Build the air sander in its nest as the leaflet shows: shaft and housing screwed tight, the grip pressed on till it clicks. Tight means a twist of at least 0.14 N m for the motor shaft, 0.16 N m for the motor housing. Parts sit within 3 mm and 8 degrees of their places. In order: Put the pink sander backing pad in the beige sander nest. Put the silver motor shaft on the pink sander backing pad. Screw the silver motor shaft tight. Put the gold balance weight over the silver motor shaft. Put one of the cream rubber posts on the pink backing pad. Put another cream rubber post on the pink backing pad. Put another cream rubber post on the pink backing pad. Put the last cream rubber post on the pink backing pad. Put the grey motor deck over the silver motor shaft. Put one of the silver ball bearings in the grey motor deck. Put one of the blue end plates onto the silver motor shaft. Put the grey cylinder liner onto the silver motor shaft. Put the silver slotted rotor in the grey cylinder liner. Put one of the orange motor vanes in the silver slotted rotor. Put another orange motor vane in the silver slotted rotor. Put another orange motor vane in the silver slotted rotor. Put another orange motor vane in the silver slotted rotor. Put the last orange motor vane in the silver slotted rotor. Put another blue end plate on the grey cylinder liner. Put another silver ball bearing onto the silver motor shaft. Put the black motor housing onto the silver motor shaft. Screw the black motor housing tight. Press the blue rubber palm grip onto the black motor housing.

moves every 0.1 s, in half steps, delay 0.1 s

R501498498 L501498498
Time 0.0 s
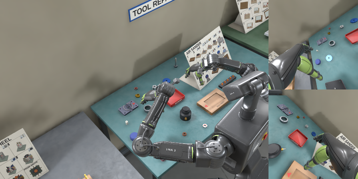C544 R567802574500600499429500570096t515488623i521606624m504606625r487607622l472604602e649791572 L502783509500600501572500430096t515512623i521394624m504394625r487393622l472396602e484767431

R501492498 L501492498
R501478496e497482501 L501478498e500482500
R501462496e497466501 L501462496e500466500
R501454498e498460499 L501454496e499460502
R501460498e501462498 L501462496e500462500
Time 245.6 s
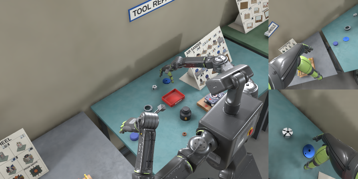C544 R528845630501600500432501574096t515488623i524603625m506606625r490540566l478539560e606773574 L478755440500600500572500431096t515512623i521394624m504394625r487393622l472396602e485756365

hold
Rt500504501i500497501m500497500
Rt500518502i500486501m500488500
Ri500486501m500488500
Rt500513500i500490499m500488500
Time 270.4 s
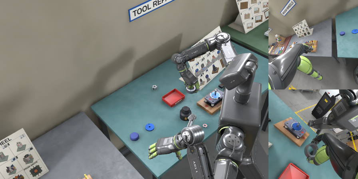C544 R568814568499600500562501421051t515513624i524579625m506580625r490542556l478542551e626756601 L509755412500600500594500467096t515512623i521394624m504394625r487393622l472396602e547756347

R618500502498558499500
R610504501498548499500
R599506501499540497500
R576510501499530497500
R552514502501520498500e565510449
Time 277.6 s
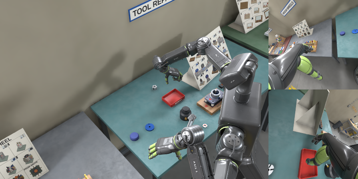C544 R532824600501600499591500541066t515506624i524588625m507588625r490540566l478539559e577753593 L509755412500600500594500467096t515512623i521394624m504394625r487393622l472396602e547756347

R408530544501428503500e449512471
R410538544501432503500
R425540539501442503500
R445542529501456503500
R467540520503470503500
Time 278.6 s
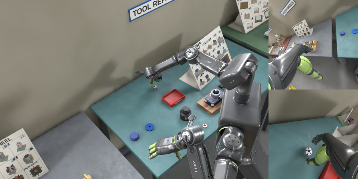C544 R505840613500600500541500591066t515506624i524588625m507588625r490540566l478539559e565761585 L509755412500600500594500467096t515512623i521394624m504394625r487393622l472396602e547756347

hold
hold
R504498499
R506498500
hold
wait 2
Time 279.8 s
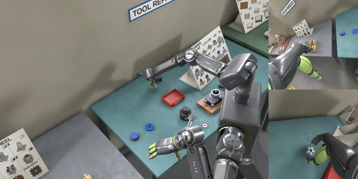C544 R505846613500600499541500591054t515512624i524581626m506581625r490540566l478539559e564764584 L508755412500600500594500467096t515512623i521394624m504394625r487393622l472396602e547756347

Rt500511499i499495499m500495499r500500498l501500498
R503498499t500503500i500498500m500498500r500501500l501500500
Rt500508499i500495499m500495499r500500498l500500499
Rt499503500i500496500m500496500r500500501l500500501
Ri500496500m500496500
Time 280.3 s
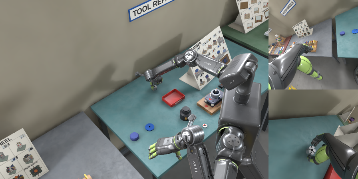C544 R505847613500600500541500591039t515521624i524575625m506575624r490540565l479539558e563765584 L509755412500600500594500467096t515512623i521394624m504394625r487393622l472396602e547756347

Rt500502501i500496501m500496501
Rt500503501i500496501m500496501
Rt500504500i500496500m500496500
Rt500500499i500494500m500495500
Rt500499500i500494500m500495500
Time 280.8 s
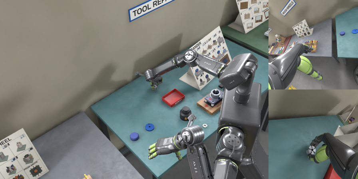C544 R505847613500600500541500591031t515524624i524569626m506569625r490540566l479539559e563765584 L509755412500600500594500467096t515512623i521394624m504394625r487393622l472396602e547756347

Ri500499500m500495500
Rm500495500
Rt501505499i500497499m500499499
Rt501511498i499493499m500497499r500500498l500500498
Rt501515496i499492498m500495497r500500497
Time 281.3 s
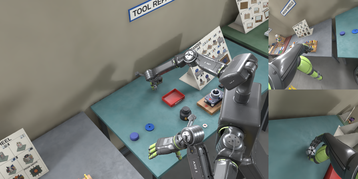C544 R505847613500600500541500591028t515522624i524566625m506566625r490540566l479539559e563765584 L509755412500600500594500467096t515512623i521394624m504394625r487393622l472396602e547756347

Rt501511498i499494499m500496498l501500497
Rr500500497
Rr500500497l501501498
Rl500500498
Rr500500497l500500498
hold
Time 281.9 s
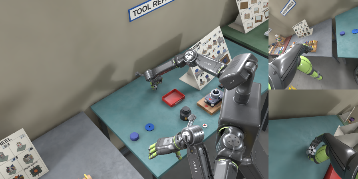C544 R505847613500600500541500591028t515523624i524566626m507566625r490540560l479540554e563765584 L509755412500600500594500467096t515512623i521394624m504394625r487393622l472396602e547756347

Rr500501497l500501498
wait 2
R502482501500498500500t500510498r500501498l500501498
R504464499500496500500
R510442495500490500500
R517428487500484500500t501510498r499502499
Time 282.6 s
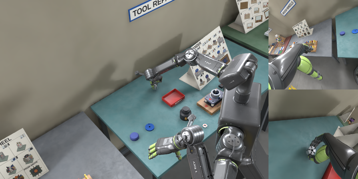C544 R505842612500600500539500592028t514523624i524566626m507566625r490542556l478542551e566760586 L508755412500600500594500467096t515512623i521394624m504394625r487393622l472396602e547756347

R529418478500478500500t502511498i499493498m499495499
R540418470500474500500t502513497
R550422460500470500500t502514497i499492498m500494498
R559428453500466500500
R567436448500464500500
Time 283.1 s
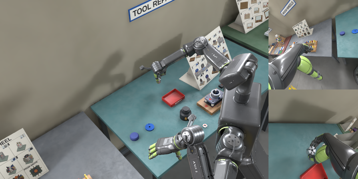C544 R515821605500600500516500599027t515523624i524566626m506566625r490543556l478542551e585747595 L509755412500600500594500467096t515512623i521394624m504394625r487393622l472396602e547756347

R571444444500464500500t501514497e583476523
R574452441498466499500e579484517
R575462439499468497500e572492513
R571474444501474498500
R562484452501480498500
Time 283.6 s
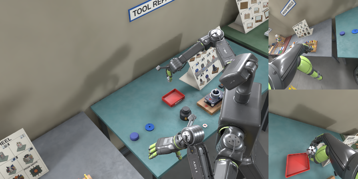C544 R534808589499600501484499599027t515523624i524565626m507566625r490543556l478542551e606744600 L509755412500600500594500467096t515512623i521394624m504394625r487393622l472396602e546756347

R544498465498486499500
R527510478498492499500
R512508489
hold
hold
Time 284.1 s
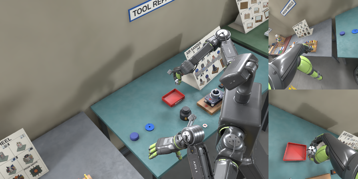C544 R542809582499600500475500597027t514523624i524565626m507566625r490543556l478542551e610746601 L509755412500600500594500467096t515512623i521394624m504394625r487393622l472396602e546756347

R502498501
B500500499
B497503492
B492508478
B487514461
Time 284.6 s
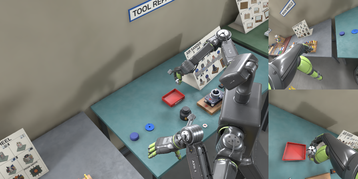C544 R546809583500600500478500598027t515523624i524565626m507566625r490543556l478542551e615746599 L507755414500600500593500464096t515512623i521394624m504394625r487393622l472396602e544756347

B483519448
B480523438
B478525432
R499498497 B478525430
B479524432
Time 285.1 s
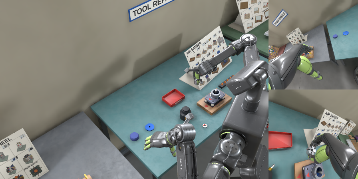C544 R580809577500600500502500600027t514523624i524565626m507566625r490543556l478542551e650746578 L504755421500600500583500444096t515512623i521394624m504394625r487393622l472396602e523756349

B481522439
B484519449
B488514462
B492508478
Rt503514497
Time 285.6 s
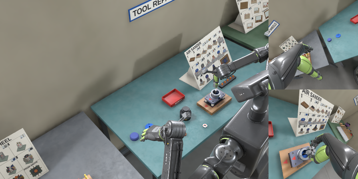C544 R602809569500600501518499598027t514523624i524565626m507566625r490543556l478542551e671746559 L501755428500600500572500431096t515512623i521394624m504394625r487393622l472396602e509756353

hold
hold
hold
hold
hold
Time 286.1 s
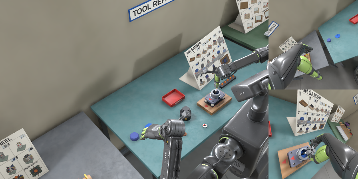C544 R603809570500600500518500598027t516523624i524566626m507566625r490543556l478542551e672746558 L501755429500600500572500431096t515512623i521394624m504394625r487393622l472396602e508756354

R502508494
R501520496
R501524498
R500520500
R503512499t500514497
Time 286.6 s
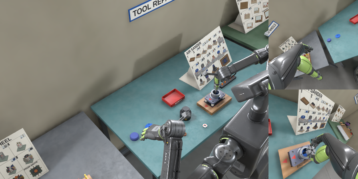C544 R602813569500600500518500598027t516523624i524566626m507566625r490543556l478542551e671747558 L501755429500600500572500431096t515512623i521394624m504394625r487393622l472396602e508756353

hold
hold
R501498498
hold
R500502500
R500506500501502503500
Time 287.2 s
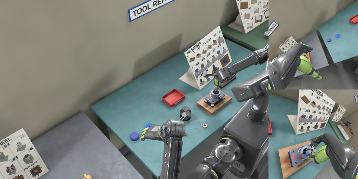C544 R602815569500600500518500598027t515523624i524565626m507566625r490543556l478542551e671747558 L501755429500600500572500431096t515512623i521394624m504394625r487393622l472396602e508756353

R500510500502504505500
R503510499
R503508499
R503508499
R502510501
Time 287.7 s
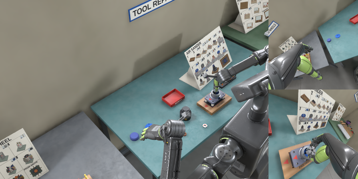C544 R602818569498600501520499598027t515524624i524565626m507566625r490543556l478542551e670749559 L501755429500600500572500431096t515512623i521394624m504394625r487393622l472396602e508756353

R501510498
R501508498
R501508498e499512502
R503508499e504514501
R503510499
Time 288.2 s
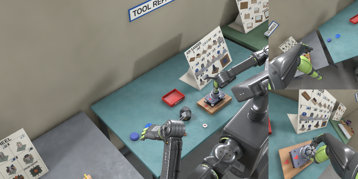C544 R602821569498600501520499598027t514524624i524565626m507566625r490543556l478542551e670751559 L501755429500600500572500431096t515512623i521394624m504394625r487393622l472396602e508756354

R500508500t503514497m499495499
R501508498
R503510499
R503510499i499491497m500495498
R501506498
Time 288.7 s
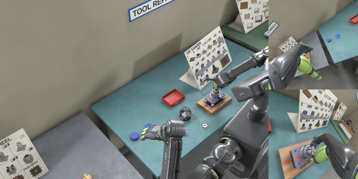C544 R602824569498600501520499598027t515524624i524566626m506566626r490543556l478542551e669752560 L501755429500600500572500431096t515512623i521394624m504394625r487393622l472396602e508756353

hold
hold
Rt501510498i499494498m500496499
R500498500500502500500t500503500i499498500m500499500
Rt500499500i500501500m500501500
R503498499500500500500t500497500i500503500m500503500
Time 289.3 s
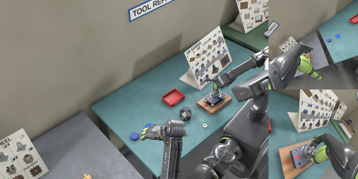C544 R602825569498600501521499598028t515523625i524566626m506566626r490543556l478542551e669752560 L501755429500600500572500431096t515512623i521394624m504394625r487393622l472396602e508756353

R503500499500498500500t501495500i500505500m500505500
Rt500494500i500508500m500508500r500498504l500499504
Rt500497500i500506500m500505500r500499504l500499503
Rt500499500m500504500r500498507l501498505
R503496499t500502500r500499504l500500503
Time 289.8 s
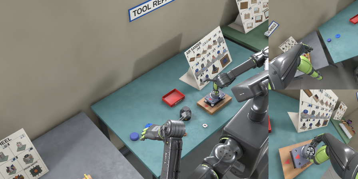C544 R602825569498600501520499598041t515517624i524574626m506574625r490542559l478541554e669752560 L501755429500600500572500431096t515512623i521394624m504394625r487393622l472396602e508756353

R503482499i499500500m501502500r500500503l500501503
R502468501500502500500m501500500r500500502l500500502
R509460512500510500500m500499500r500500502
R518462528500518500500r500500502
R531474551500526500500r500500502l501500501
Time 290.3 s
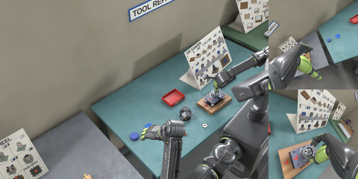C544 R603820570498600501523499597040t515519624i523575626m507575626r490541564l478540558e670751559 L501755429500600500572500431096t515512623i521394624m504394625r487393622l472396602e508756353

R545494571498536499500l501500501
R555514585498548499500
R557530590498556499500l500499501
R555544590501558498500e478502509
R550554581501556498500e470506513
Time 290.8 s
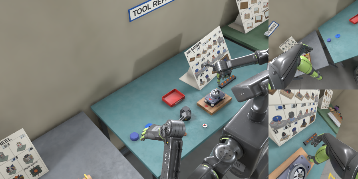C544 R616821592499600500562501578040t515519624i523575626m506574626r490541566l478539559e672753558 L501755429500600500572500431096t515512623i521394624m504394625r487393622l472396602e508756353

R540560565501546498500e463514514
R530562547500536500500
R518550528500524500500
R509536510500514500500
R504518501502506501500
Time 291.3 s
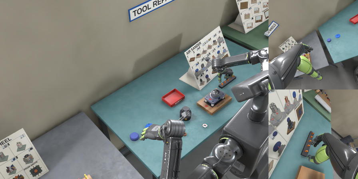C544 R624836606500600499585501553040t515519624i523575626m506574626r490541566l478539560e665756561 L501755429500600500572500431096t515512623i521394624m504394625r487393622l472396602e508756354

R501504498
hold
hold
hold
hold
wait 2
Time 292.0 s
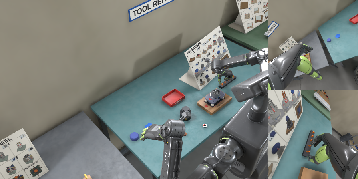C544 R624838606500600500586500551040t515519624i523575626m506574626r490541566l478539560e664757562 L501755429500600500572500431096t515512623i521394624m504394625r487393622l472396602e508756354

hold
R501498498t500499500i500501500
Rt500493501i499509501m499490495
Rt500482501i496518501m499478479
Rt500477500i495525499m500472461
Rt500477498i494521498m501481457
Rt500485497i495513497m501492475
Rm501499489
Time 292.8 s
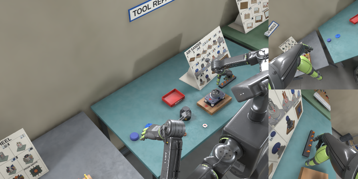C544 R624838606500600500586500551066t515492624i517604625m506544581r490541566l478539560e664757562 L501755429500600500572500431096t515512623i521394624m504394625r487393622l472396602e508756354

Rm500500496
hold
Rt500516502i500488502
Rt500517502
Rt500515501i500487501
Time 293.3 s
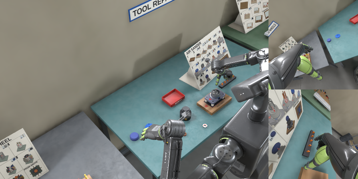C544 R624838606500600500586500551059t515496624i515598625m506543574r490541566l478539560e664757562 L501755429500600500572500431096t515512623i521394624m504394625r487393622l472396602e508756354

Rt500510500i500489500
Rt500511500i500490500
Rt500513500i500490500
R501504498500502500500t500511500i500489500
R502516501t500509500i500489500
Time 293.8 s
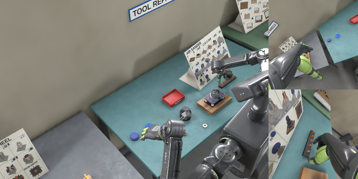C544 R624839606500600500586500551031t515516625i515581626m506543574r490541566l478539560e664757562 L501755429500600500572500431096t515512623i521394624m504394625r487393622l472396602e508756354

R504526501501502498500t500509500i500488500e492518504
R504528499t500510500i500487500e492522504
R501522496t500502499i500496499
R501522496t501509498i502489498m500500499r500500499l501500499
R501514503497500501500t502519494i503481494m500500497r500500497l501500497
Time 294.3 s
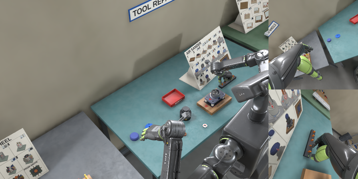C544 R624844606501600501587499550012t515527624i515566625m506543574r490541566l478539560e662761562 L501755428500600500572500431096t515512623i521394624m504394625r487393622l472396602e508756353

Rt503528490i504473489
R501496498t500497501i499504501m500500501r500500501l500500501
Rt500501500i498500500m500501500r501500500l500501500
Rt500508497i498493497m500500497r500500497l500501498
R503494499t501511496i501489496m500500497r500500497l501501497
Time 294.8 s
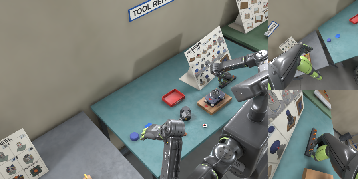C544 R624845606501600500587500550000t516538622i517555623m506544572r490541564l479539558e662761562 L501755429500600500572500431096t515512623i521394624m504394625r487393622l472396602e508756353

Rt500507498i501493498m500500497r500500497
Rt500505499i500495499m500500497r500500497l501501498
Rt500504499i500497499m500500497l500500498
Rt500502500i500499500m500500497r500500497l500500498
Rt500501500i500500501m500500497r500501498l500500498
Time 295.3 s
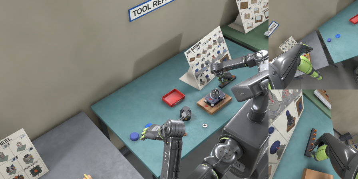C544 R625845606501600500587500550000t516539622i517553623m506544567r490540559l479540554e662760562 L501755429500600500572500431096t515512623i521394624m504394625r487393622l472396602e508756353

hold
Ri500498500m500501498l500501499
Rt500503500i500497499m500501499r499501499
hold
Rt501504499
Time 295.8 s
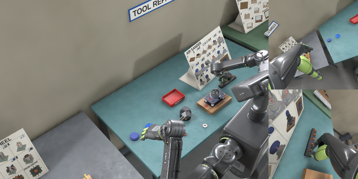C544 R625845606501600500587500550000t515538623i517554624m506545564r490542557l478541552e662760562 L501755429500600500572500431096t515512623i521394624m504394625r487393622l472396602e508756353

Rt501504499
Ri501497499
hold
hold
hold
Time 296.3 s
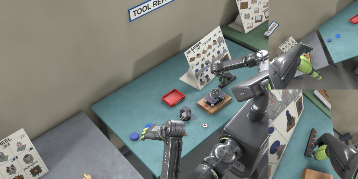C544 R625845606501600500587500550000t516539623i517554624m506545564r490542557l478541552e662760562 L501755429500600500572500431096t515512623i521394624m504394625r487393622l472396602e508756353

hold
R501500498
hold
R500500500
hold
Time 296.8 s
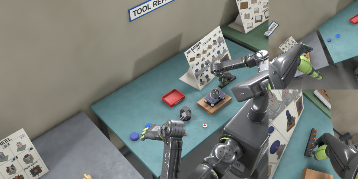C544 R625845606501600500587500550000t516539623i517554624m506545564r490542557l478541552e662760562 L501755429500600500572500431096t515512623i521394624m504394625r487393622l472396602e508756353

hold
R503500499500502500500
hold
hold
hold
hold
